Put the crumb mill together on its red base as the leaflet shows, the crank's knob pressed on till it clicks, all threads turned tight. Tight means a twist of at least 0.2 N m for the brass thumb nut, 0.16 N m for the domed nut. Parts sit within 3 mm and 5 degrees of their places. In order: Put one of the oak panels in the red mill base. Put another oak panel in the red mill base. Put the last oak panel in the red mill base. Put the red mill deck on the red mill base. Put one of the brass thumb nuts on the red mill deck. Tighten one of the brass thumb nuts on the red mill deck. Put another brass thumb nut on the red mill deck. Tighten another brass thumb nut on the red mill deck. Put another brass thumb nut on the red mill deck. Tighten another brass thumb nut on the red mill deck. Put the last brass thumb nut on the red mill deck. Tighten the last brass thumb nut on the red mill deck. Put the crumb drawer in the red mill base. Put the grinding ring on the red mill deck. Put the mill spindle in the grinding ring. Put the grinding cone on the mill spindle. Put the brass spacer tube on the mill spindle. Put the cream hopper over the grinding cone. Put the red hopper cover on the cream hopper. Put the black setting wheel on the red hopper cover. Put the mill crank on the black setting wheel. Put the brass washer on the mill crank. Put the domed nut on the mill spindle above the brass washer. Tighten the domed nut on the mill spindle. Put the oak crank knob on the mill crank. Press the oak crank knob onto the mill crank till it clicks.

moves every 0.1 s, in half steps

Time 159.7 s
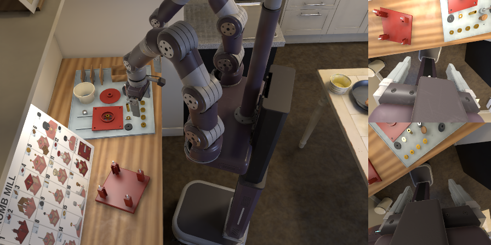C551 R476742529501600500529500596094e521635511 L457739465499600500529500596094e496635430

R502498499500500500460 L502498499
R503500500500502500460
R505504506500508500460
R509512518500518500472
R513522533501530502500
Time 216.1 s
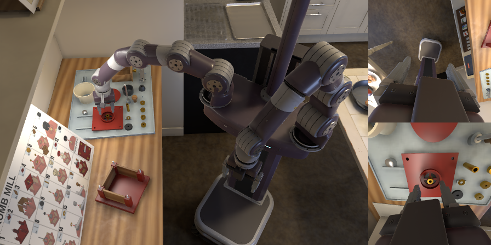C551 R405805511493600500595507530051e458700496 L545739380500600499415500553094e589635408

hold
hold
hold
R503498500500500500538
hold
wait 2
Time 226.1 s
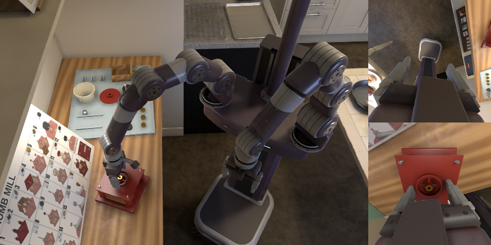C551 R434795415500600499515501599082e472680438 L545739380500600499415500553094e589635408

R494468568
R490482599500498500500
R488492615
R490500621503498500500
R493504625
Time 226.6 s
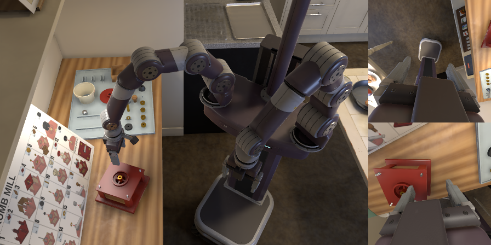C551 R432789438500600499513501599082e469673454 L545739380500600500415500553094e589635408

R497508624
R500512621
R506516625503502500500
R507518626
R510516624
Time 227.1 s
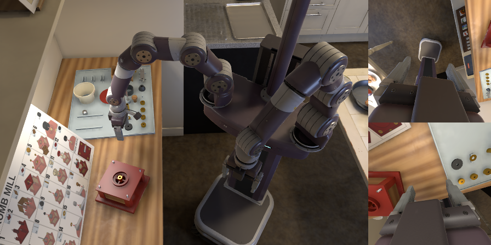C551 R432793475500600499513501599082e467674475 L545739380500600500415500553094e589635408

R514516623503502500500
R516516622
R519516622503502500500
R524518623
R526518622
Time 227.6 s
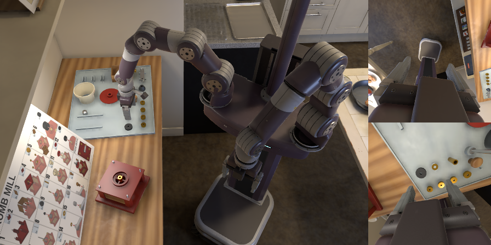C551 R437798509500600499514501599082e469679497 L545739380500600500415500553094e589635408

R528522615
R528532605
R526538589
R520536568
R514528547
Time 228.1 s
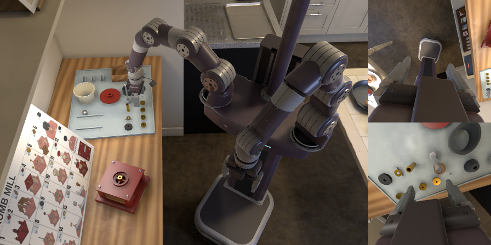C551 R443807534500600499514501599082e473689514 L545739380500600499415500553094e589635408

R508516527
R504506512
R502502503
R503500500
hold
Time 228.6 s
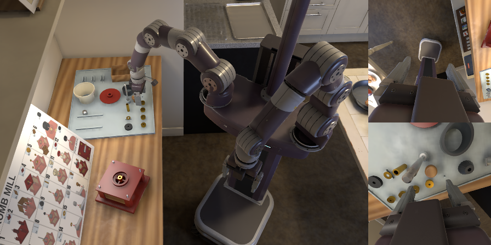C551 R444809538500600500515500599082e473692517 L545739380500600499415500553094e589635408

hold
hold
hold
R499498498
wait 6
R503502498500500500495
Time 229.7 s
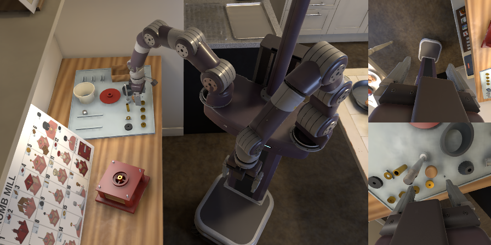C551 R444810538500600500515500599082e473692517 L545739380500600499415500553094e589635408

R505508496
R509520495501500502495
R512528496
R510530497500500500495
R506526498
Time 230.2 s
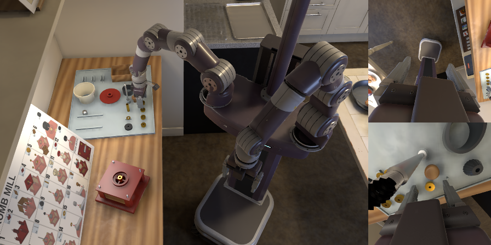C551 R446816537500600500515500599066e473697517 L546739380500600499415500553094e589635408

R503516498500500500495
R503518498
R503518500503500500495
hold
R504518505504500499495
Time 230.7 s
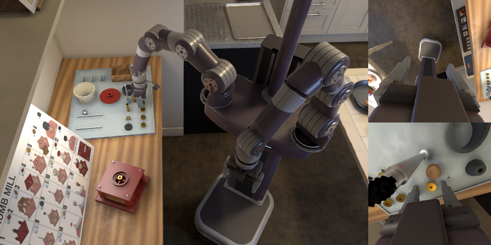C551 R446816536499600497514503599052e473698518 L546740379500600500415500553094e589635408

hold
R499500498500500500500
L500500500
hold
hold
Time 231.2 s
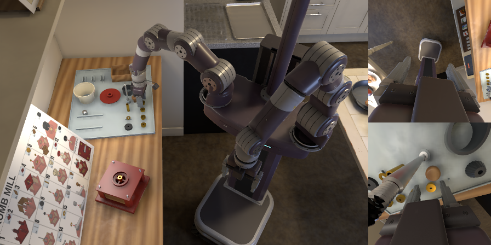C551 R445816537499600496514504599052e473698518 L545739380500600499415500553094e589635408

hold
hold
R502498499
R504494499
R504490499503500500500
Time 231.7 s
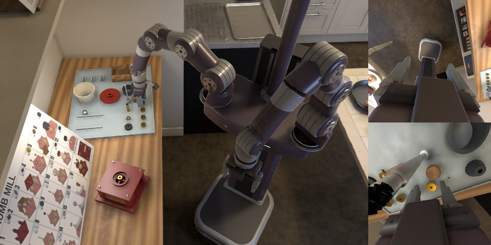C551 R445816537499600497514503599052e473697518 L545739380500600499415500553094e589635408

R503484500
R504478499503500500500
R506476501504500499500
R503478500
R503482500502500499500
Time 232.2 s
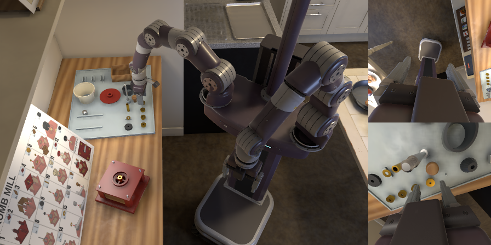C551 R446810537499600500514500599052e474692517 L546739380500600499415500553094e589635408

R503488500502500499500
R502492499
R502494499
hold
hold
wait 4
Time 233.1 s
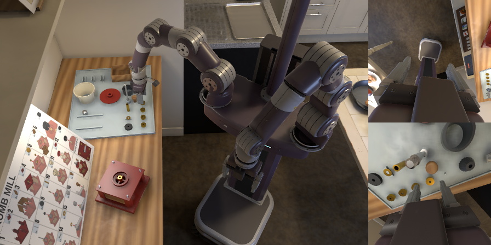C551 R446809537500600501514499599052e474690516 L546739380500600499415500553094e589635408

R502496499500496500495
R502494499500488500500
R503488498500474500495
R503482498500458500500
R502476499500442500500
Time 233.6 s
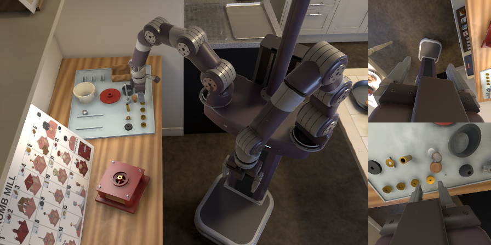C551 R446806537500600500489500599042e474688516 L546740380500600499415500553094e589635408

R502474499502428499500
R503476498502418499500
R504482495500412500500
R502494496500410500500
R503506498502410499500
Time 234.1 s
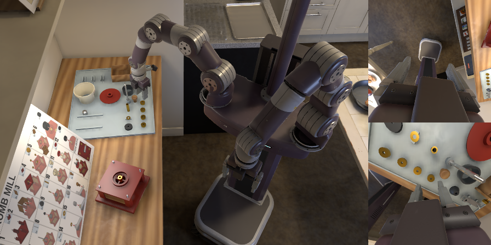C551 R446802536500600500420500560042e475684515 L546740380500600499415500553094e589635408

R503514498502410499500
R502518496502410499500
R502518496500416500500
R503516498500422500500
R502512499501434502500
